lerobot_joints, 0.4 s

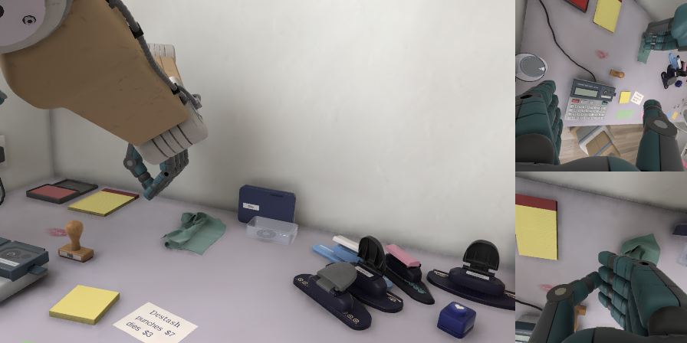R joints 47 39 56 -146 105 -62, 626 -485 103, 0 1 -100, -58 -82 -1, 0, tips 0 -10 179, 43 5 183, 14 5 183, -14 5 183, -43 5 183. L joints 74 -6 56 38 -115 106, 598 -119 270, -15 -40 -90, -40 -81 42, 156, tips 0 97 180, 43 -93 183, 14 -93 183, -14 -93 183, -43 -93 183. Torso joints 472. Camera -293 -282 426, 86 -43 -29, -43 -90 7
{"right_j1.pos": 47.3, "right_j2.pos": 39.2, "right_j3.pos": 55.7, "right_j4.pos": -146.4, "right_j5.pos": 105.5, "right_j6.pos": -62.3, "right_grip.pos": 0, "right_thumb_x.pos": 0.0, "right_thumb_y.pos": -10.1, "right_thumb_z.pos": 178.7, "right_index_x.pos": 42.7, "right_index_y.pos": 5.4, "right_index_z.pos": 182.7, "right_middle_x.pos": 14.2, "right_middle_y.pos": 5.5, "right_middle_z.pos": 182.7, "right_ring_x.pos": -14.2, "right_ring_y.pos": 5.5, "right_ring_z.pos": 182.7, "right_little_x.pos": -42.7, "right_little_y.pos": 5.4, "right_little_z.pos": 182.7, "left_j1.pos": 73.7, "left_j2.pos": -5.7, "left_j3.pos": 55.6, "left_j4.pos": 38.4, "left_j5.pos": -115.0, "left_j6.pos": 105.7, "left_grip.pos": 100, "left_thumb_x.pos": 0.0, "left_thumb_y.pos": 96.6, "left_thumb_z.pos": 180.2, "left_index_x.pos": 42.7, "left_index_y.pos": -93.4, "left_index_z.pos": 183.4, "left_middle_x.pos": 14.2, "left_middle_y.pos": -93.4, "left_middle_z.pos": 183.4, "left_ring_x.pos": -14.2, "left_ring_y.pos": -93.4, "left_ring_z.pos": 183.4, "left_little_x.pos": -42.7, "left_little_y.pos": -93.4, "left_little_z.pos": 183.4, "t1.pos": 471.7}

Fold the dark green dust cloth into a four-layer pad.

{"right_j1.pos": 43.8, "right_j2.pos": 40.1, "right_j3.pos": 60.0, "right_j4.pos": -146.3, "right_j5.pos": 105.6, "right_j6.pos": -76.0, "right_grip.pos": 0, "right_thumb_x.pos": 0.0, "right_thumb_y.pos": -5.3, "right_thumb_z.pos": 177.1, "right_index_x.pos": 42.7, "right_index_y.pos": 2.9, "right_index_z.pos": 182.3, "right_middle_x.pos": 14.2, "right_middle_y.pos": 3.9, "right_middle_z.pos": 182.3, "right_ring_x.pos": -14.2, "right_ring_y.pos": 3.9, "right_ring_z.pos": 182.3, "right_little_x.pos": -42.7, "right_little_y.pos": 2.8, "right_little_z.pos": 182.3, "left_j1.pos": 73.7, "left_j2.pos": -5.8, "left_j3.pos": 55.6, "left_j4.pos": 38.3, "left_j5.pos": -115.0, "left_j6.pos": 105.7, "left_grip.pos": 100, "left_thumb_x.pos": 0.0, "left_thumb_y.pos": 96.6, "left_thumb_z.pos": 180.2, "left_index_x.pos": 42.7, "left_index_y.pos": -93.4, "left_index_z.pos": 183.4, "left_middle_x.pos": 14.2, "left_middle_y.pos": -93.4, "left_middle_z.pos": 183.4, "left_ring_x.pos": -14.2, "left_ring_y.pos": -93.4, "left_ring_z.pos": 183.4, "left_little_x.pos": -42.7, "left_little_y.pos": -93.4, "left_little_z.pos": 183.4, "t1.pos": 471.7}
